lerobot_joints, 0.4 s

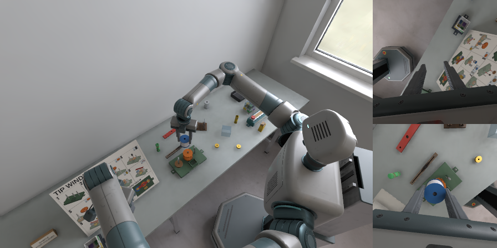R joints 101 30 -95 104 -81 89 -24, 579 -114 177, -1 -1 -100, -99 -13 1, 53. L joints 129 42 -123 86 -62 88 134, 640 338 311, -1 0 -100, 99 16 -1, 50. Torso joints 657. Base. Camera 337 460 1077, 24 -59 -77, -93 -36 -1
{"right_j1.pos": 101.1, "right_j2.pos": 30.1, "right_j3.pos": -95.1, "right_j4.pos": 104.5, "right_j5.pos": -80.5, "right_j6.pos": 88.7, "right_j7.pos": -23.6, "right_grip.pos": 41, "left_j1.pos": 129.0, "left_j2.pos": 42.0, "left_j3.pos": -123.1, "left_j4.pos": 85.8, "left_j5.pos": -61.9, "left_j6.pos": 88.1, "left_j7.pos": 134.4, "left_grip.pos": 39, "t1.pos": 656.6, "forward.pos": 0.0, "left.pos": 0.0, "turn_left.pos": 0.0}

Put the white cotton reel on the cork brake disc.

{"right_j1.pos": 100.3, "right_j2.pos": 23.9, "right_j3.pos": -95.5, "right_j4.pos": 99.2, "right_j5.pos": -81.1, "right_j6.pos": 87.4, "right_j7.pos": -22.5, "right_grip.pos": 37, "left_j1.pos": 129.1, "left_j2.pos": 42.1, "left_j3.pos": -123.0, "left_j4.pos": 85.8, "left_j5.pos": -61.9, "left_j6.pos": 88.1, "left_j7.pos": 134.4, "left_grip.pos": 39, "t1.pos": 656.0, "forward.pos": 0.0, "left.pos": 0.1, "turn_left.pos": 0.0}
